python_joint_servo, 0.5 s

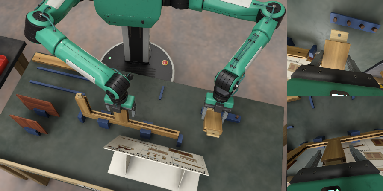R joints 110 7 -110 75 -66 80 -109, 636 38 189, 0 0 -100, 16 99 0, 95. L joints 108 73 -113 107 84 -64 29, 601 432 124, 37 -6 -93, 12 99 -1, 73. Torso joints 506. Base. Camera 1111 188 1244, -47 -6 -88, -11 99 -1
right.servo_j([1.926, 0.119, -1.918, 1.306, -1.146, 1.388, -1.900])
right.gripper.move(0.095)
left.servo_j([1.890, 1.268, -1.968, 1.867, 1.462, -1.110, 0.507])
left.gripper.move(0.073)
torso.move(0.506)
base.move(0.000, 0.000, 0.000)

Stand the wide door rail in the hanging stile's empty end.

right.servo_j([1.919, 0.115, -1.924, 1.303, -1.149, 1.385, -1.900])
left.servo_j([1.905, 1.386, -1.958, 2.173, 1.052, -0.904, 0.851])
left.gripper.move(0.063)
